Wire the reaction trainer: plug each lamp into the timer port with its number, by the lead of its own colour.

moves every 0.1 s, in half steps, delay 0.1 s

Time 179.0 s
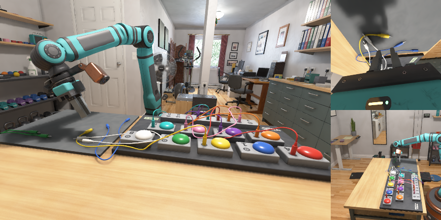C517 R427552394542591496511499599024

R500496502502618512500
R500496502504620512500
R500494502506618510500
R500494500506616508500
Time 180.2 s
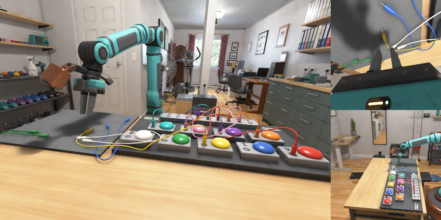C517 R426551394485596475586500449024

R500498502496610506500
R500498502496612508500
R500498502496616508500
R500498502498618510500
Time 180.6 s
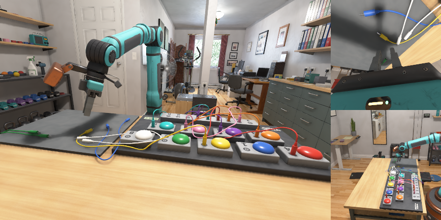C517 R426551394470595488538500407024

R500500502500620512500
R500500502502618514500
R500502504504618512500
R500500504506618510500
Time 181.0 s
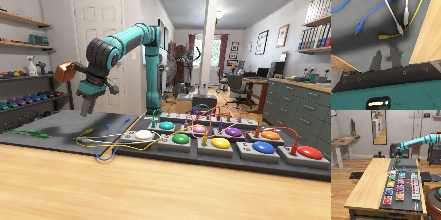C517 R426551394463592511470499405024

R500500504508620508500
R500500502510620506500
R500502504508620504500
R500502504508616502500
